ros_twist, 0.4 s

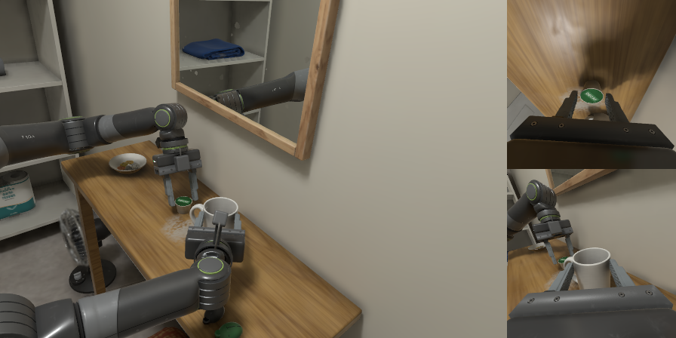R 603 334 87, -7 99 -14, 100 7 0, 67. L 492 463 38, 23 -32 -92, 82 58 0, 52. Camera 677 -289 581, -2 87 -50, 99 7 9

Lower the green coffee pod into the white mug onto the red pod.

right_twist: {linear: {x: 0.000, y: 0.000, z: 0.000}, angular: {x: 0.00, y: 0.00, z: 0.00}}
right_gripper: {position: 0.067}
left_twist: {linear: {x: 0.000, y: 0.001, z: 0.001}, angular: {x: 0.00, y: 0.00, z: 0.00}}
left_gripper: {position: 0.048}
